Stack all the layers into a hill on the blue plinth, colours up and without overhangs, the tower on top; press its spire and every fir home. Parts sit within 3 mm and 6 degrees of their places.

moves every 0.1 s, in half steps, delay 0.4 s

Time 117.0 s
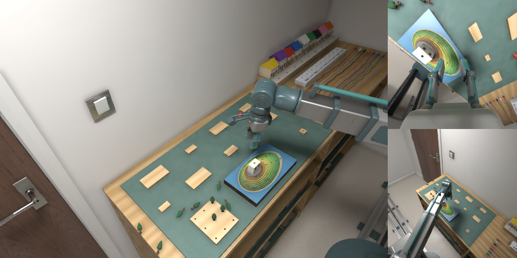C544 R546674420493599511497489599035e573621406

R501516615511590512500
R500520618511590512500
R500524618510592515500
R502530620510592515500
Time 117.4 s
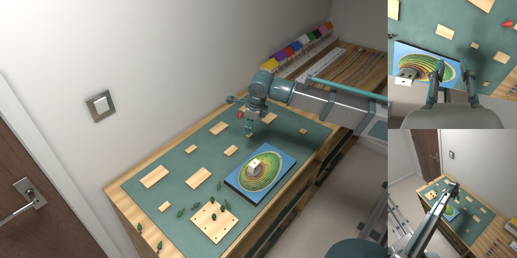C544 R546675439493598519550486586035e572623418

R503536619510590515500
R503542621509590513500
R503552621509590513500
R503568621509590513500
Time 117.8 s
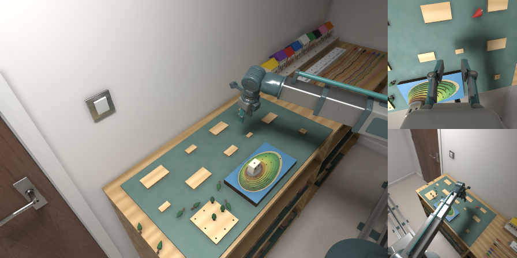C544 R547678457498596526584487553038e569625429

R504582616509584513500
R504594591508562509500
R505592564505536504500
R504566534501516502500
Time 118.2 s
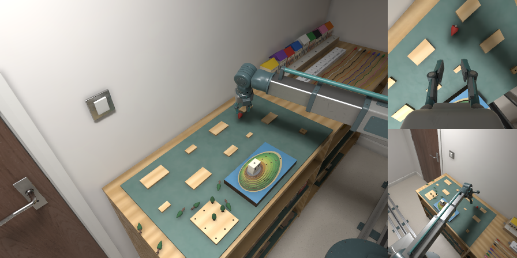C544 R547685478506595530600493502038e564632446

R503534515
hold
hold
hold
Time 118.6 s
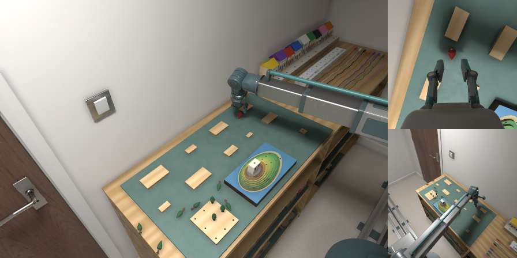C544 R548700494513594531593500463038e560645461

R500516500503500501497
R501532502
R503540501504500499500
R502534503
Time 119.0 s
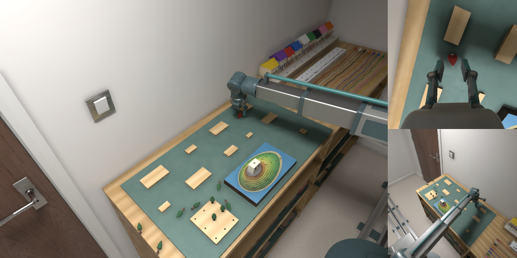C544 R548704496513594530592500460038e560649463

R501520502
hold
hold
R500500500498500501465
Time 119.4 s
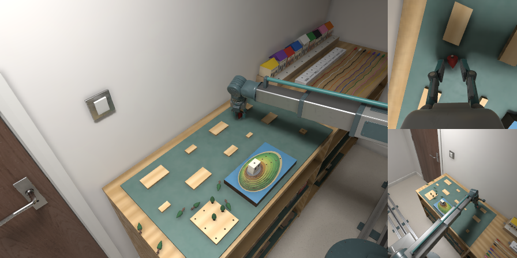C544 R548710497513594532592500460035e560654462

hold
hold
hold
hold
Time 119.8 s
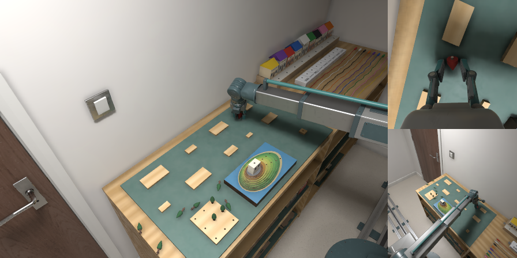C544 R549711497513594532592501461035e560655462

hold
hold
hold
hold
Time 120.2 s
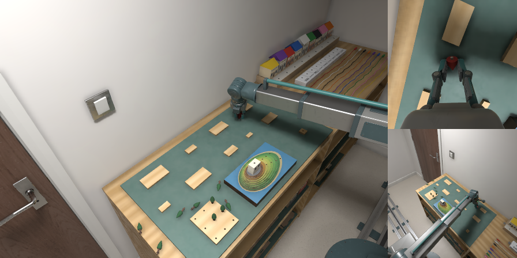C544 R549711497513594532592501461022e560655463

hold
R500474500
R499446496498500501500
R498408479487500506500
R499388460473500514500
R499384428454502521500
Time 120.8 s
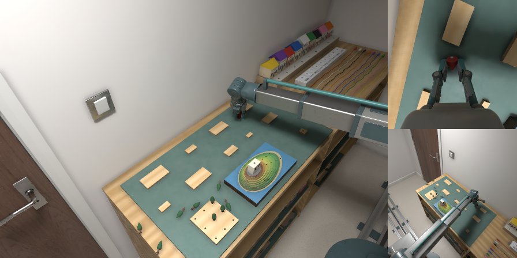C544 R549711497513594532592501461022e560655463

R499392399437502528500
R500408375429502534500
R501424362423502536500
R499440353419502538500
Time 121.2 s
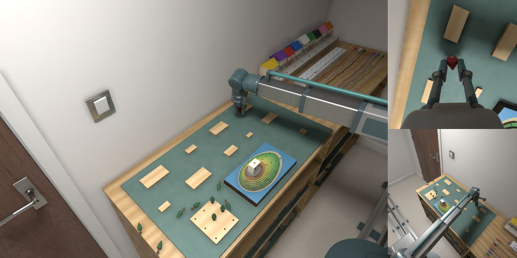C544 R548695493508597523592501460023e563637464

R500452350419502538500
R499462349419502538500
R499468346419502538500
R499476346418502539500
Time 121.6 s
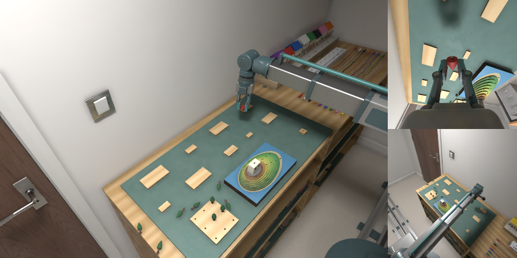C544 R548680472489598483591503458022e574626464

R499484346418504539500
R502492346419504538500
R502498346419504538500
R502510349419502538500
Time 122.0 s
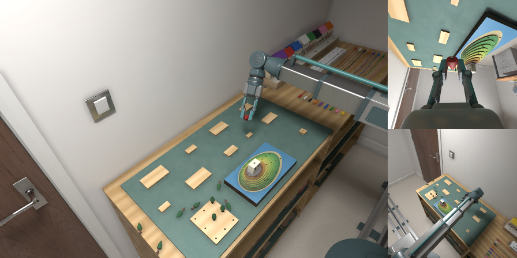C544 R548674446469576442590503456022e584633460

R502522356423504536500
R504536384441502528500
R503546416461502517500
R502538453480502509500
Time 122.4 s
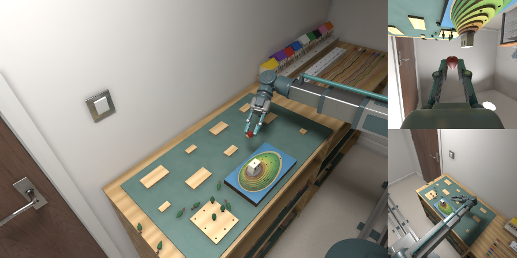C544 R548672420455533417588502453022e592654448

hold
hold
hold
hold
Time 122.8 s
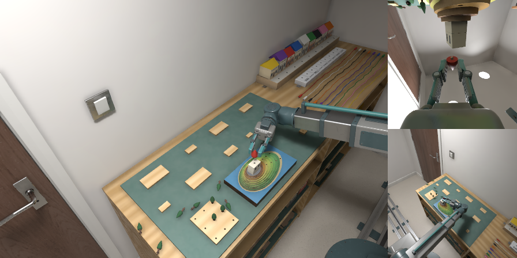C544 R548678401452497412588500452022e594674434

R499506503497500499500
R501512504496500501500
R501516504
R499516503
R500512500
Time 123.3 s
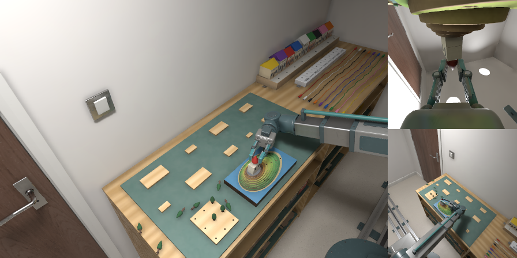C544 R548679399451495413587500451022e594675434

R500510500500498500500
hold
hold
hold
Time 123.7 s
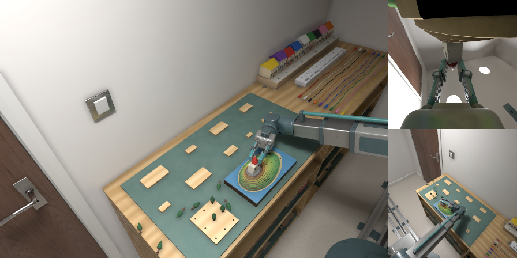C544 R548682400451493413587499451022e594678434

R500508500
R500512500
R500516500
R500520500
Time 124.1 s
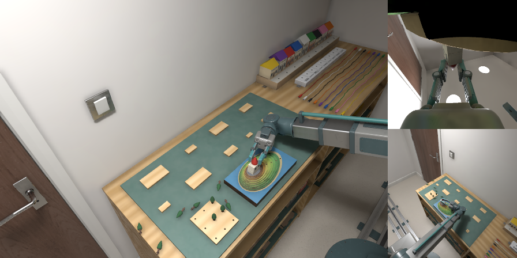C544 R548682400452492413588499452022e593679434

hold
hold
R498512501504500495500
R498506501
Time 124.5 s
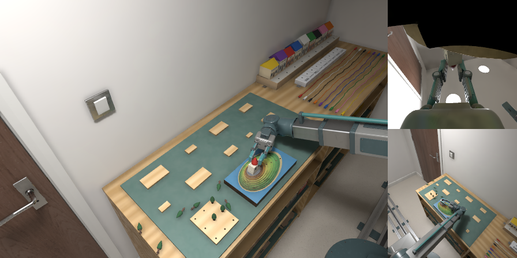C544 R548682400452491413588500452022e593680434

R498502501
R500500500
R500500500
hold
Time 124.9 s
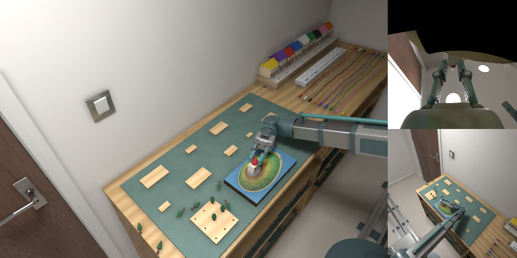C544 R548682400452490413588500452022e593680434

hold
R500498500
hold
R501496502
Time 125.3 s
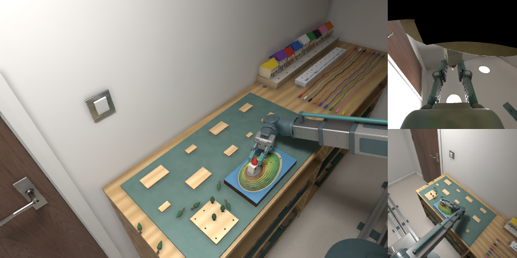C544 R548682400452492413588499452022e594679434

R501498502
hold
hold
R501502502
